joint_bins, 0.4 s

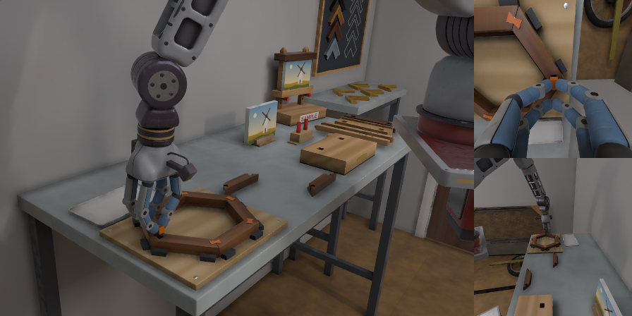R joints -20 54 99 -10 24 -31, 746 188 882, 7 -5 -100, 51 86 0, 3, tips 18 -7 146, 18 12 146, -18 4 146, -18 -7 146. Torso joints 553. Base. Camera 527 835 1252, 11 -93 -35, -99 -13 5

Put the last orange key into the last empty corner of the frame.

128 131 127 127 126 126 0 128 128 128 128 128 128 128 128 128 128 128 128 128 128 128 128
